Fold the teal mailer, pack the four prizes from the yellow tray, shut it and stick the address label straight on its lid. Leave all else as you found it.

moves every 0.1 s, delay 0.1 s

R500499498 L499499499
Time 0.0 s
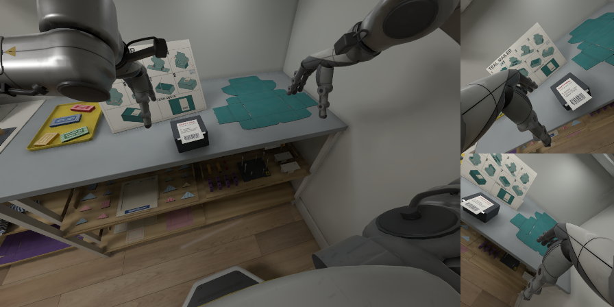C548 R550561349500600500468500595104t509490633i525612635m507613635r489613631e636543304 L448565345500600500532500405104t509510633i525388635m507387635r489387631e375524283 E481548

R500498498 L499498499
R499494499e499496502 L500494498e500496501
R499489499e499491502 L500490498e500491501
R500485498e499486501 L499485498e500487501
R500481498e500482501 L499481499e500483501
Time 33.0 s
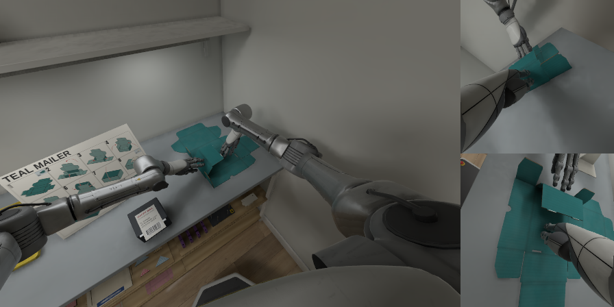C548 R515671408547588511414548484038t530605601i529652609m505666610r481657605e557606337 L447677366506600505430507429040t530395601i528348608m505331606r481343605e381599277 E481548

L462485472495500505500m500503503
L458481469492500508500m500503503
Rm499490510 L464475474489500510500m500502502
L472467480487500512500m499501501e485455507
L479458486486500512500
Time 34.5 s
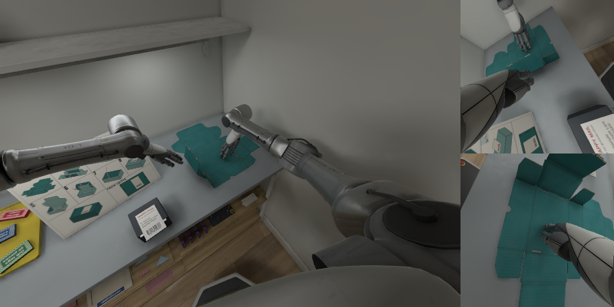C548 R515672409547588511414548484038t530605601i529652609m505666610r481657605e558606337 L429641351475592470440461430038t530395601i528348608m504335610r481343605e370565282 E481548

L535473519493492506500e536481536
Rm499490510 L538483521495493505500e541489536
L541493523496493503500
R503507498m499490511 L542500525496494502500
R508495502 L540509525497495502500
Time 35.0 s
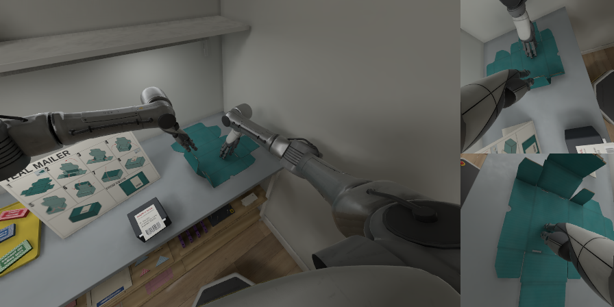C548 R515671408547588511414548484038t530605601i529652609m505666610r481657605e558606337 L449629361473586456454448428038t530395601i528348608m504335610r481343605e389556300 E481548

R513483507 L535517522498496502500
R519481511m500491509 L528528517
R520488511m501501499 L522537512501499500500
R518499510m501505495 L517543510e535527507
R514508508m501507493 L514545510
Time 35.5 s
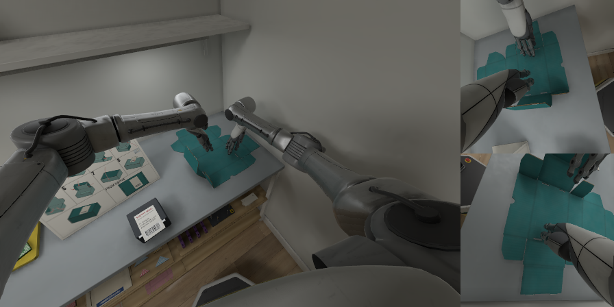C548 R525666413553584511417554484035t530605601i529652609m505659618r481657605e558601339 L466646371474583451459444428038t530395601i528348608m504335610r481343605e415567310 E481548

R508513504m500506493 L513545511
R503511501m500505494 L512543510
R501508498m499502497 L508538506
Rm497503497 L503534503
L499525501
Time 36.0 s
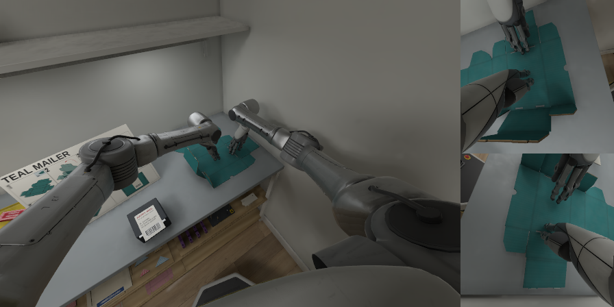C548 R527670416551585511416552484038t530605601i529652609m506665611r481657605e557600339 L471667377474583451459445428038t530395601i528348608m504335610r481343605e433581310 E481548

Rm497502498 L497516498
L497509496m500499500
hold
Lm499500501
hold
